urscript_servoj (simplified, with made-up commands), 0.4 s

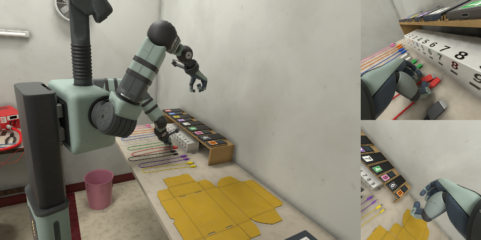R joints 157 12 43 96 53 -25 0, 536 -118 403, 1 4 -100, 98 -21 0, 11, tips 14 23 90, 14 56 91, 5 37 62, -9 34 55. L joints 97 -9 28 74 54 19 77, 610 116 11, 45 -22 -86, -42 -91 0, 9, tips 15 -24 91, 15 -55 91, 6 -37 63, -8 -33 55. Torso joints 751. Base. Camera -264 -859 647, 65 68 -33, 74 -67 8
right: servoj([2.7443, 0.2022, 0.7438, 1.6753, 0.9164, -0.4292, 0.0063])
right: rq_move(221)
right: set_thumb([0.014, 0.023, 0.090])
right: set_index([0.014, 0.056, 0.091])
right: set_middle([0.005, 0.037, 0.062])
right: set_ring([-0.009, 0.034, 0.055])
left: servoj([1.6894, -0.1597, 0.4953, 1.2987, 0.9343, 0.3349, 1.3409])
left: rq_move(227)
left: set_thumb([0.015, -0.024, 0.091])
left: set_index([0.015, -0.055, 0.091])
left: set_middle([0.006, -0.037, 0.063])
left: set_ring([-0.008, -0.033, 0.055])
set_torso([0.751])
set_base([0.000, 0.000, 0.0000])

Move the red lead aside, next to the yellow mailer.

right: rq_move(220)
right: set_thumb([0.015, 0.023, 0.090])
right: set_middle([0.005, 0.037, 0.063])
left: servoj([1.6513, -0.1728, 0.4829, 1.2452, 0.9244, 0.3278, 1.3271])
left: rq_move(226)
left: set_index([0.014, -0.055, 0.091])
left: set_middle([0.006, -0.037, 0.062])
left: set_ring([-0.008, -0.034, 0.055])
set_base([0.000, 0.000, -0.0003])
